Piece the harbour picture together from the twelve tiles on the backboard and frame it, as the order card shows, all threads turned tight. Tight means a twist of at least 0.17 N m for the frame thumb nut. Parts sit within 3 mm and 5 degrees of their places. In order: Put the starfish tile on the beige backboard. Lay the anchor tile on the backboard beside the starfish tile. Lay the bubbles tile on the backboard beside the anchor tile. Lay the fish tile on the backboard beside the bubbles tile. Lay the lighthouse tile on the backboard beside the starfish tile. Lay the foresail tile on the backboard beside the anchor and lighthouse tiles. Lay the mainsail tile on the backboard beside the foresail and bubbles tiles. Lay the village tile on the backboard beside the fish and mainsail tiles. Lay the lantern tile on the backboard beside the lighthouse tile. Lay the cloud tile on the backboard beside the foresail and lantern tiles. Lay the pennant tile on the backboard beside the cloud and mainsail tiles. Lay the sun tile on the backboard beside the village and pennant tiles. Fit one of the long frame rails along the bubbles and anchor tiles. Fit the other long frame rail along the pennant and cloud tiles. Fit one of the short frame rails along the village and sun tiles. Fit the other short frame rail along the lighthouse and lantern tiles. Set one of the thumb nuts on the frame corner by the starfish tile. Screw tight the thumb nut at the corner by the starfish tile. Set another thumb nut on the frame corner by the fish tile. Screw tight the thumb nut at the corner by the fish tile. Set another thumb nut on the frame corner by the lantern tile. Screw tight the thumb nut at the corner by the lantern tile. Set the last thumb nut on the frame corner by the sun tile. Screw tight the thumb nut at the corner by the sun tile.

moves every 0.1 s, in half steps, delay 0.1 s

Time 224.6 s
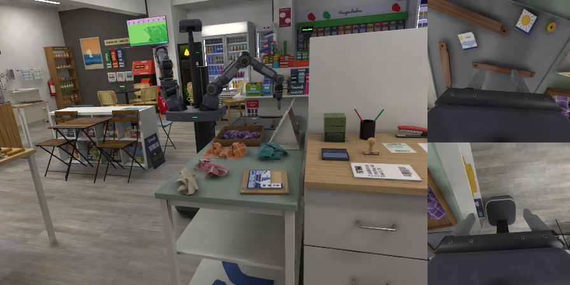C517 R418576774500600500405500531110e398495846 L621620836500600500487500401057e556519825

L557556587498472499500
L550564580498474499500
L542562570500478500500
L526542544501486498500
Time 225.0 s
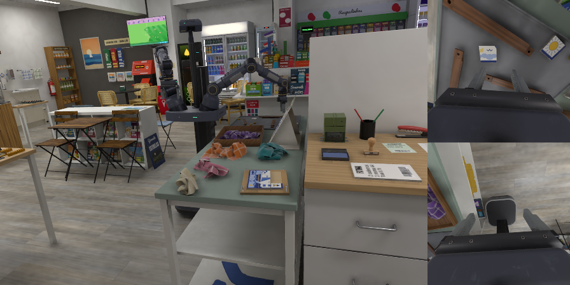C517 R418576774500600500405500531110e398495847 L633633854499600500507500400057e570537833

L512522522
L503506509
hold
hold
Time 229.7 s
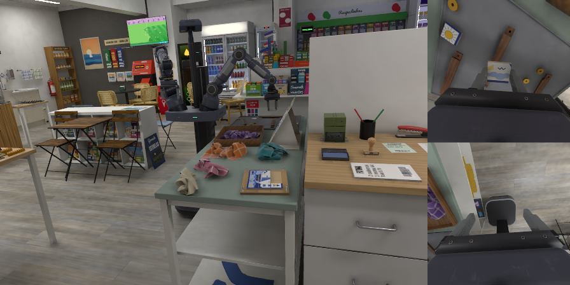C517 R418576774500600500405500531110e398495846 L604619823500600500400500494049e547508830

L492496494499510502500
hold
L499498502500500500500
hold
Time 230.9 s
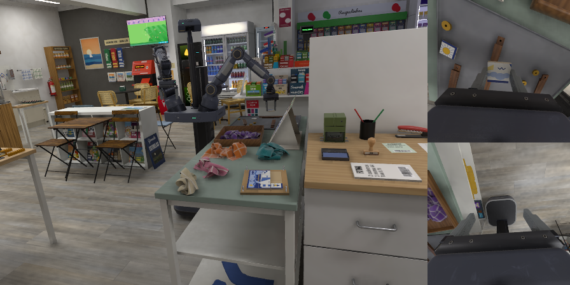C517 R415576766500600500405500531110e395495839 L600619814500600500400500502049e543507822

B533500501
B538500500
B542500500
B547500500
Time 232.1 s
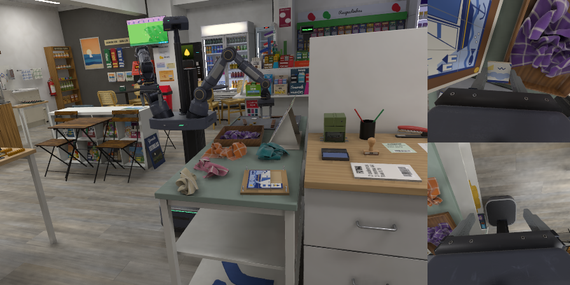C517 R396576707500600500405500531110e377495783 L581619756500600500400500502049e525507768

B574500500
B574500501
B574500501
B576500501
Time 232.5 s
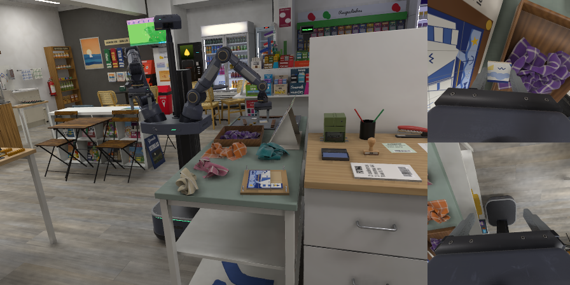C517 R387576677500600500405500531110e368495754 L572619726500600501400500502049e516507738

L499498504 B578500500
B577500500
B577500501
B577501501
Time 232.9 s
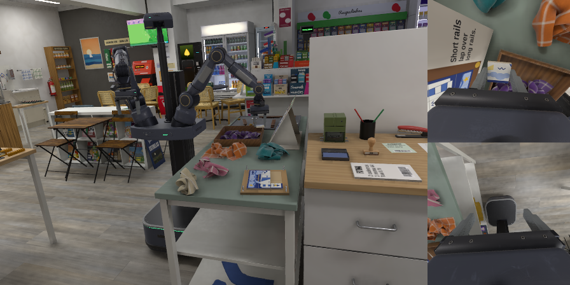C517 R377576646500600500405500531110e358495723 L562619696500600500400500502049e506507708

B575501501
B574500501
B574499501
B572500500
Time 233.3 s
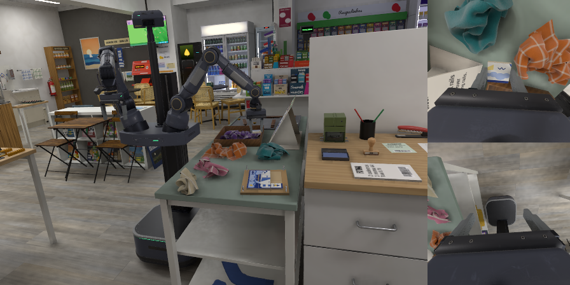C517 R368576616500600500405500530110e348495692 L553619666500600500400500501049e496507677

B570500500
B568500501
B565500501
B563500501
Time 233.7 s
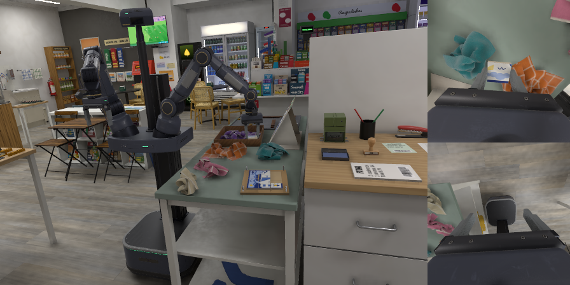C517 R359576587500600500405500530110e339495663 L544619638500600500400500501049e487507649

B560500500
B557500501
B552500501
B549500501
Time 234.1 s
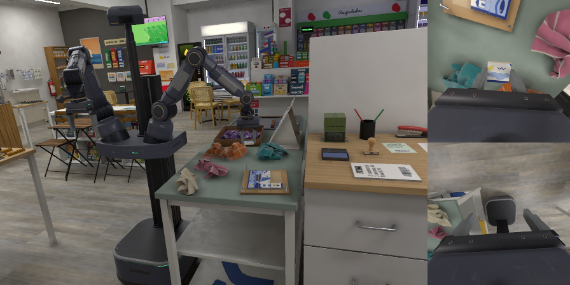C517 R351576563500600500405500530110e331495638 L536619614500600500400500501049e479507624

B545500500
B541500500
B537500500
B533500500
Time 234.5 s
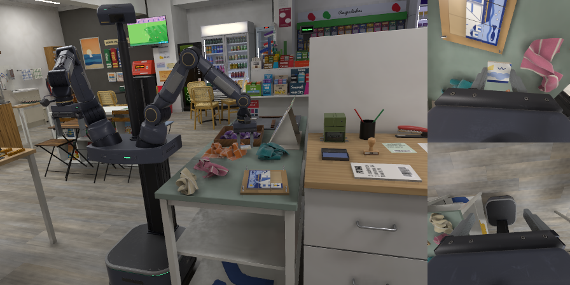C517 R346576544500600500405500530110e324495616 L530619594500600500400500501049e472507602

B528500500
B523500500
B519500500
B514500500
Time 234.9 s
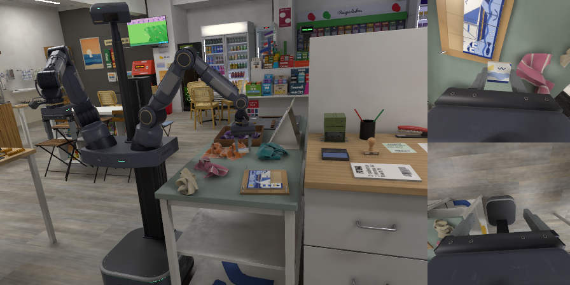C517 R342576534500600500405500530110e321495606 L527619584500600500400500501049e469507592

B508500501
hold
hold
hold
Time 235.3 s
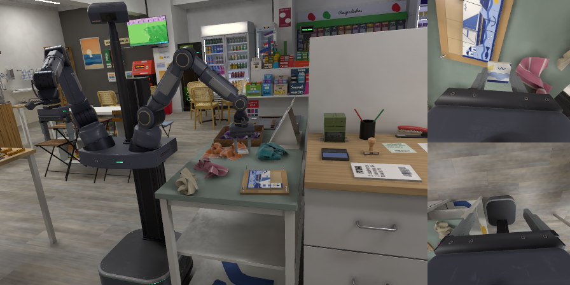C517 R342576532500600500405500530110e321495604 L526619583500600500400500501049e469507590

hold
hold
hold
hold
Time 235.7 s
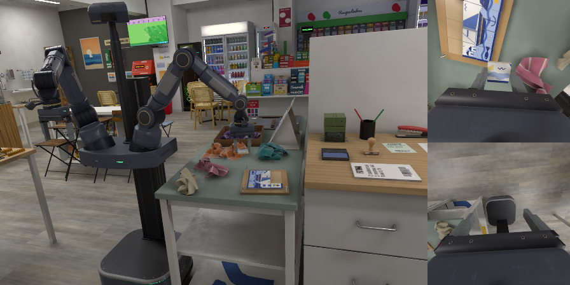C517 R342576532500600500405500530110e321495604 L526619583500600500400500501049e469507590

L502498501500504500500
L508498496500512500500
L519502486500528500500
L530506477500546500500
L542510466500566500500
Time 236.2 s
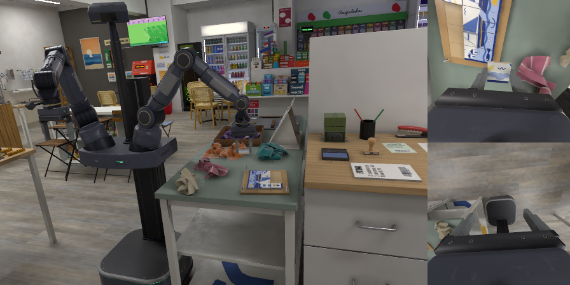C517 R342576532500600500405500530110e321495604 L528619581500600501401500511049e470509590

L552514458498578499500
L556520456498582499500
L559524455498586499500
L556528456498586499500
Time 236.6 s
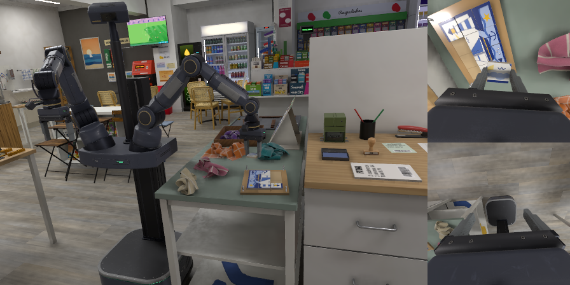C517 R342576532500600500405500530110e321495604 L539623572500600501420499560049e478517588

L557534454498586499500
L557538454498584499500
L556542456500584500500
L549540463500574500500
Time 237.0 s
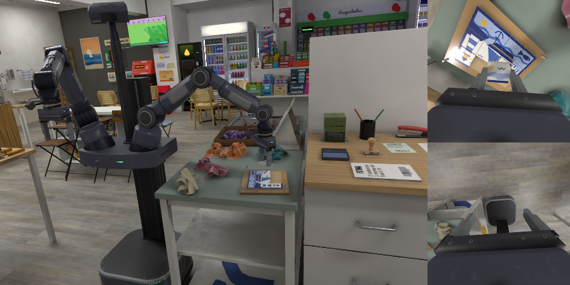C517 R342576532500600500405500530110e321495604 L551630562499600500470500595049e488531587

L539534471498560499500
L524520482499538497500
L511508491499518497500
L504500498498506499500
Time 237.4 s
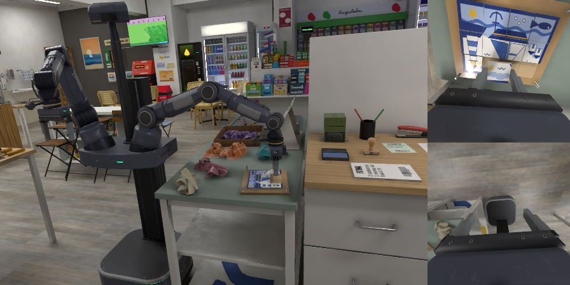C517 R342576532500600500405500530110e321495604 L560637556500600501514499599049e494546584

hold
hold
L498498503500500500500
hold
hold
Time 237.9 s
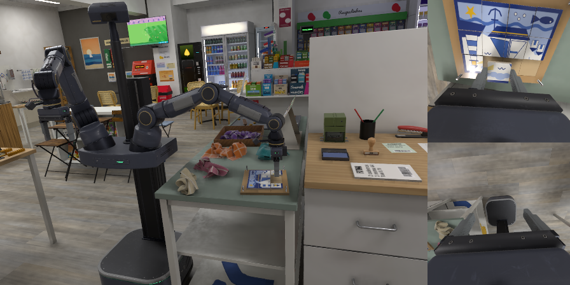C517 R342576532500600500405500530110e321495604 L561638555500600500517500599049e495547584

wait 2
L499500502
L498502499
L498510499
L499518502
L499526502
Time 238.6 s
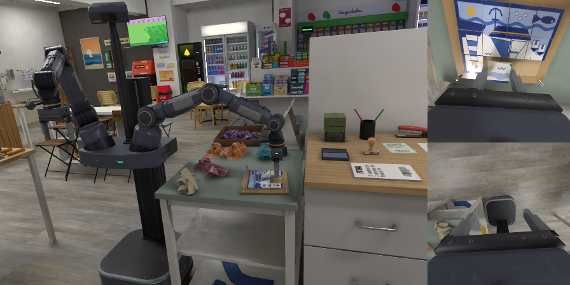C517 R342576532500600500405500530110e321495604 L561640555500600500516500599049e495549584

L499526502
L496520502
L496512502
L495506504
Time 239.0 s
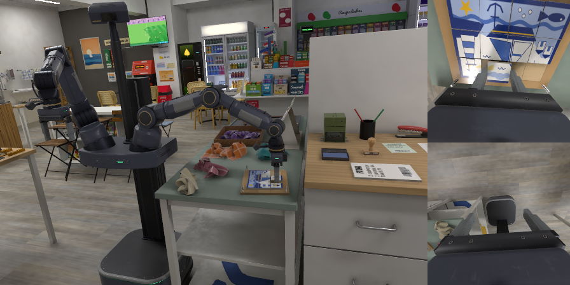C517 R342576532500600500405500530110e321495604 L560645555500600500517500599049e496552583

hold
L498500503
hold
hold
hold
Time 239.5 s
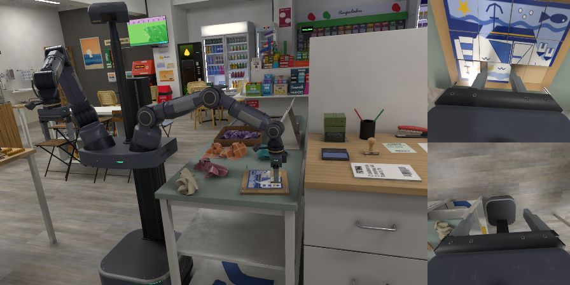C517 R342576532500600500405500530110e321495604 L560646555500600500517500599049e496552584

L499498502500500500510
L499498502500500500508
hold
hold
hold
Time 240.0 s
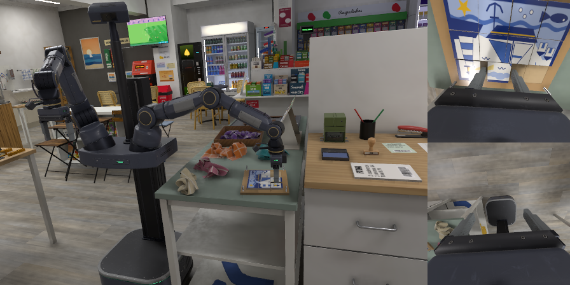C517 R342576532500600500405500530110e321495604 L560646555500600500516500599057e496552583

hold
L499498502497500501500
L499496502494500501500
L498494503490500500500
L498490503482500502500
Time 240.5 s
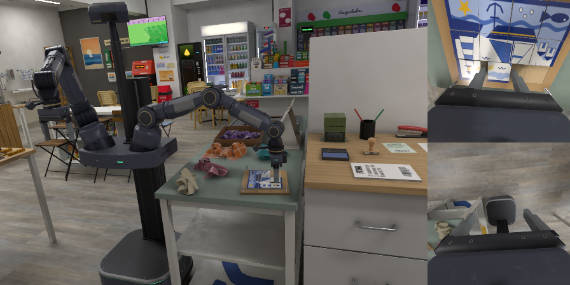C517 R342576532500600500405500530110e321495604 L560646555499600497517503599057e496551585

L498490503481500504500
L499492502483500503500
L497494498489500502500
L496496495
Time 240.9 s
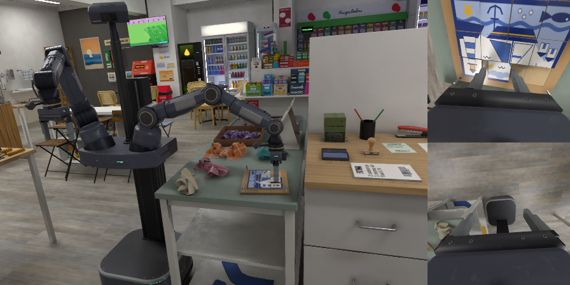C517 R342576532500600500405500530110e321495604 L560644555497599486516515598057e497550590

L496498492
L496498488
L496498485
L496498485
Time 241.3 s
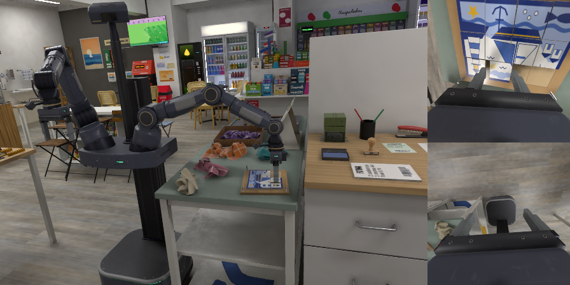C517 R342576532500600500405500530110e321495604 L559644552497599485516516597057e497550589

L497498491
L498498496
hold
hold
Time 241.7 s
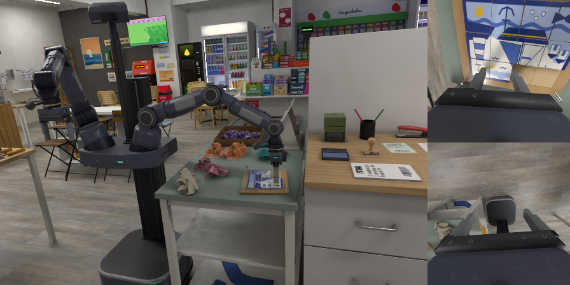C517 R342576532500600500405500530110e321495604 L559644550497599485516516597057e497551588

hold
L499494502501500498500
L498490503506500499500
L499480504511500498500
L500472507517500497500
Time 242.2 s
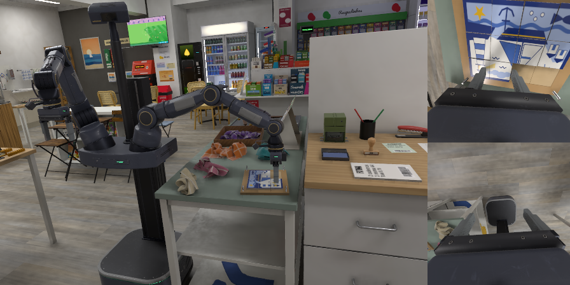C517 R342576532500600500405500530110e321495604 L559643551498599489516511598057e496549586

L496468509519494496500
L489466509516486498500
L475466512510468500500
L461462515504448501500
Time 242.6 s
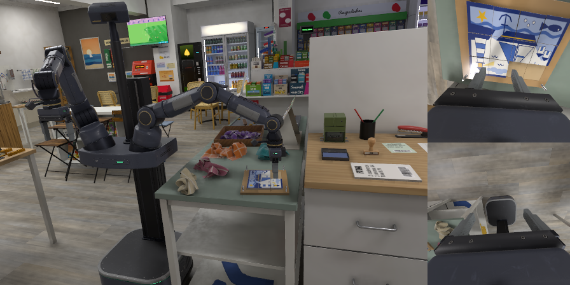C517 R342576532500600500405500530110e321495604 L558637552500600499509501600057e494546583

L446458519502430501500
L439456522500420500500
L437458522500416500500
L437460522500416500500
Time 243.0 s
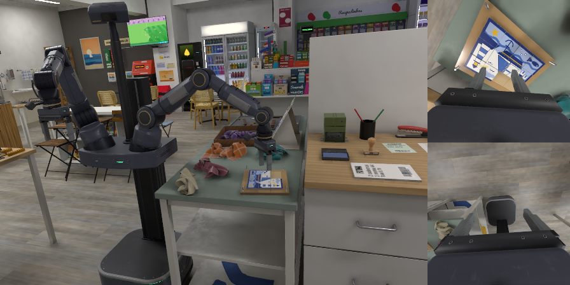C517 R342576532500600500405500530110e321495604 L547629556500600500458500591057e487531583

L438462521500416500500
L439464522500416500500
L446472519500428500500
L457480514501444503500
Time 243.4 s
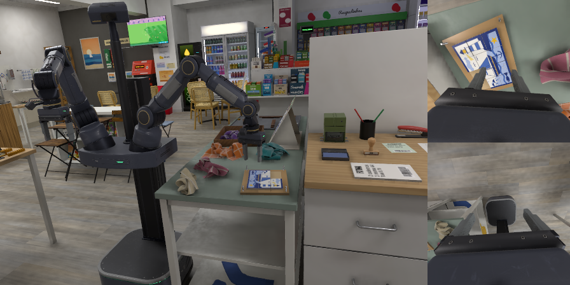C517 R342576532500600500405500530110e321495604 L534621560501600500414501551057e476517584

L472486510501462503500
L486492507500480500500
hold
L498498503
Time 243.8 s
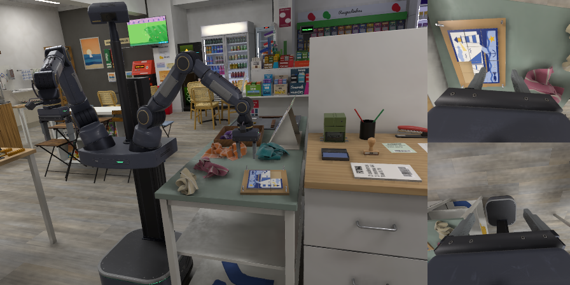C517 R342576532500600500405500530110e321495604 L529619561500600500404500529057e471512584

hold
hold
B499500500
B496500500
B492499500
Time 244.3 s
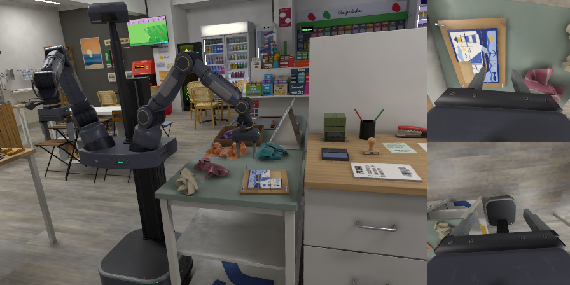C517 R342576532500600500405500530110e321495605 L529619562500600500404500529057e471512585

B487499500
B482499500
B478499500
B474498500
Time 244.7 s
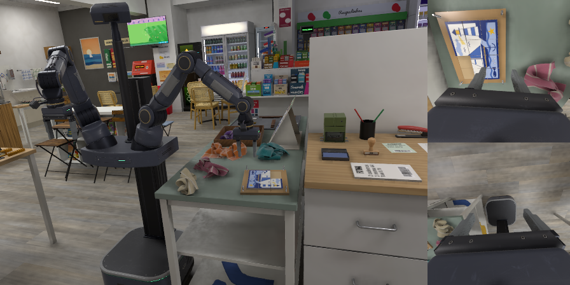C517 R343576538500600500405500530110e322495609 L530619567500600500404500529057e473512589

B470498499
B466497499
B461497500
B456497500
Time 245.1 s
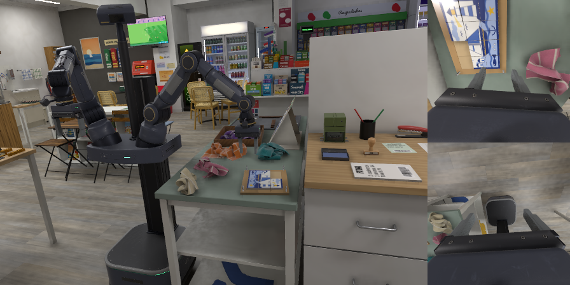C517 R347576553500600500405500530110e326495625 L534619582500600500404500529057e476512605

B453497499
B450496499
B447496500
B445496500
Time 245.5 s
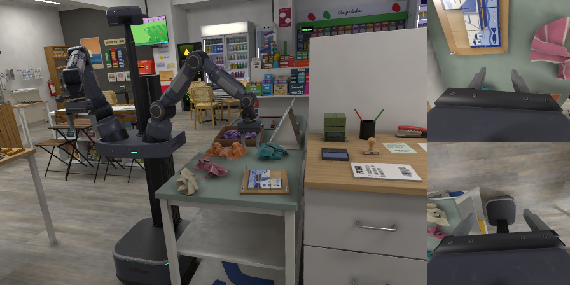C517 R351576574500600500405500530110e330495646 L538619603500600500404500529057e481512626

B440496499
B438496499
B435495500
B432495500
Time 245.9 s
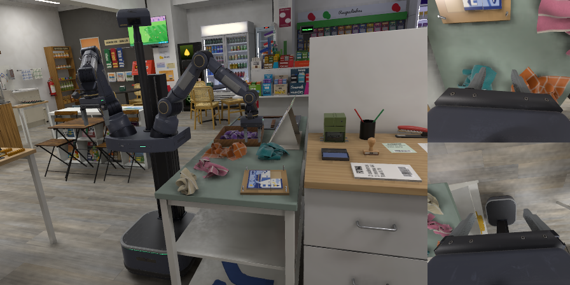C517 R357576599500600500405500530110e336495671 L544619628500600500404500529057e487512651

B430495499
B430495499
B427495499
B424495499
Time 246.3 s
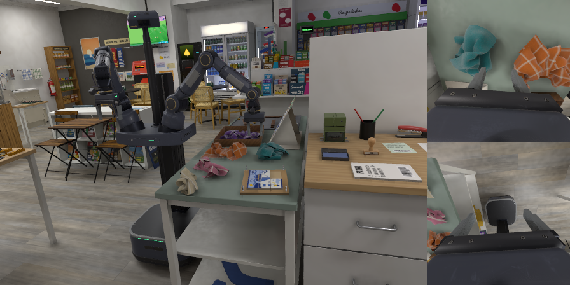C517 R364576628500600500405500530110e343495701 L551619656500600500405500530057e494512680

B424495499
B423494500
B422494500
B423494499
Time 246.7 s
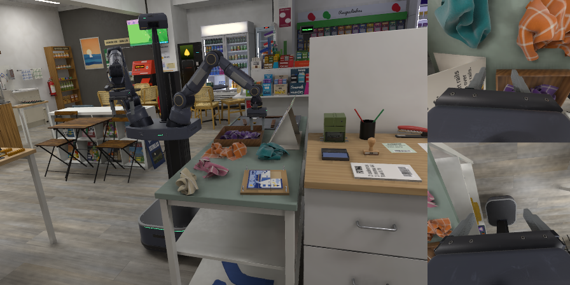C517 R371576656500600500405500530110e349495725 L558619684500600500405500530057e499512704

B424495499
B424495499
B424495499
B424494499
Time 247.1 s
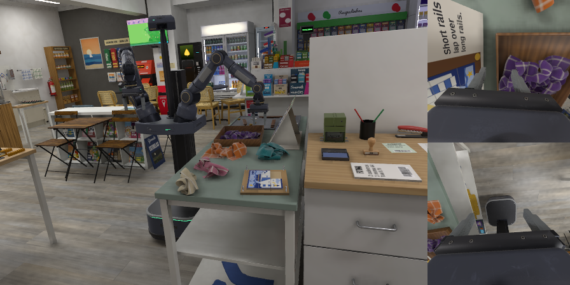C517 R379576692500600500405500531110e359495764 L566619719500600500405500530057e509512743

B424494500
B427495500
B429495499
L498500499 B429495499
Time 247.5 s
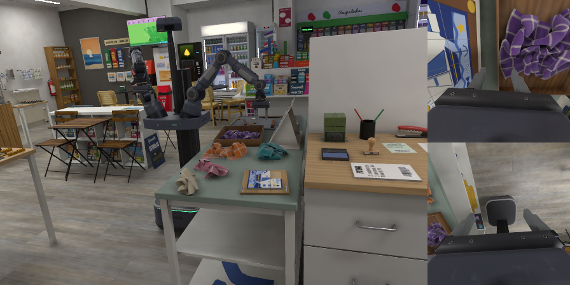C517 R386576723500600500405500531110e366495795 L574619750500600500405500530057e516512773

B430495499
B433495499
B436495499
B439496500
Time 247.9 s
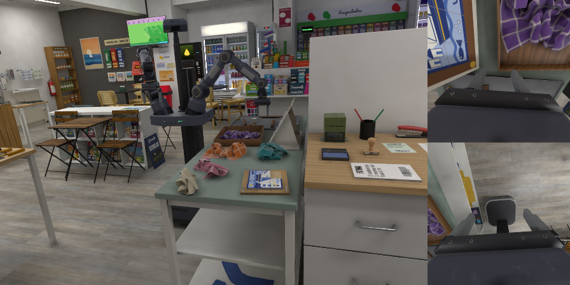C517 R393576751500600500405500531110e373495823 L580619777500600500405500531057e523512801

B441496500
B445496500
B448496499
B451497499
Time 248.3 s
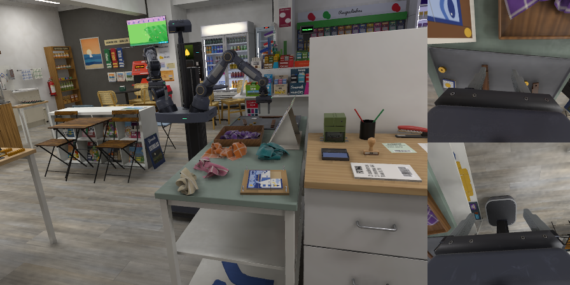C517 R399576774500600500405500531110e379495846 L586619800500600500405500531057e529512824

B456497500
B459497500
B463497499
B467498499
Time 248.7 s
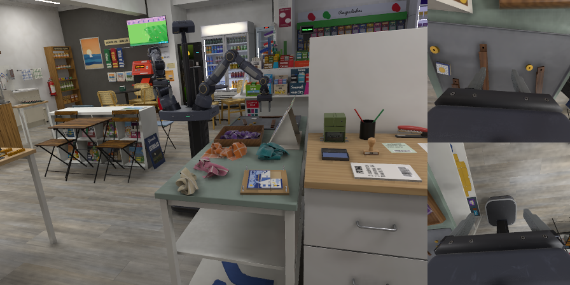C517 R403576789500600500405500531110e382495860 L590619816500600500405500531057e532512837

B471498500
B475498500
B480498500
B485499500
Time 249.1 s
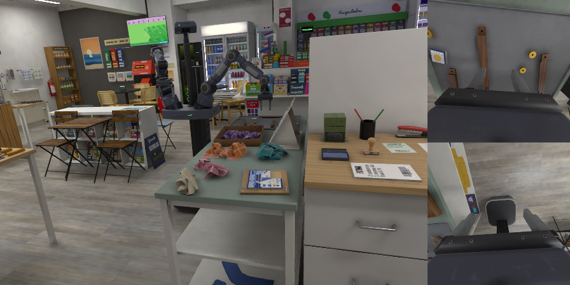C517 R405576801500600500405500531110e385495872 L593619827500600500405500531057e535512850

B489499500
B493500500
hold
hold
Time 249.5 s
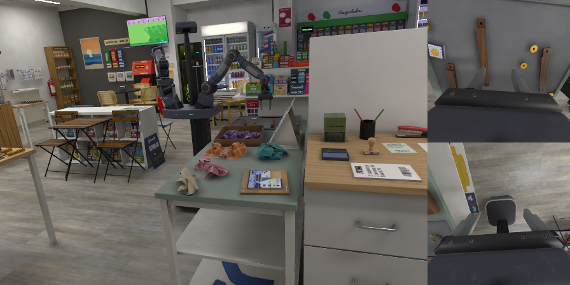C517 R406576805500600500405500531110e387495877 L594619831500600500405500531057e537512855

hold
hold
hold
L497498508500496500500
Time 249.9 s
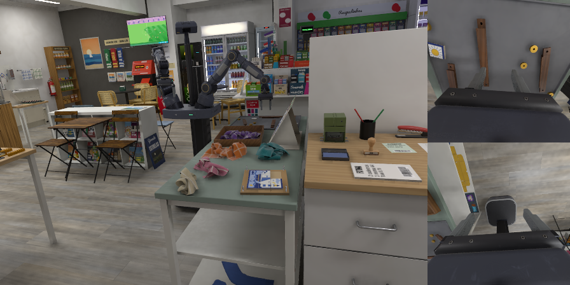C517 R406576804500600500405500531110e386495877 L594619831500600500405500531057e537512855

L493498517500488500500
L486500542500470500500
L479504568500452500500
L471512594498432499500
